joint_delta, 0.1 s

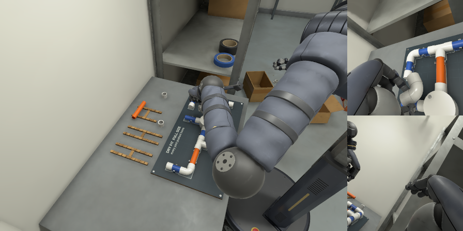R joints -47 39 -19 122 -4 33 13, 258 -102 152, 61 61 -50, 36 35 86, 96, tips 15 -12 123, 21 106 124, 4 106 125, -13 107 122, -28 104 102. L joints -19 62 -12 130 39 -48 16, 368 266 106, 1 0 -100, -88 47 -1, 10, tips 15 -29 124, 16 -64 125, 7 -45 63, -10 -42 56, -22 -42 51. Torso joints 841. Camera -36 718 700, 54 -41 -73, -61 -79 -1

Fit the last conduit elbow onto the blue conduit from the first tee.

R502499499497500501500500t500500500i500500500m500500500r500500500l500500500 L383603536519521618494490t501484496i502516495m500500500r500500500l501501500 T501
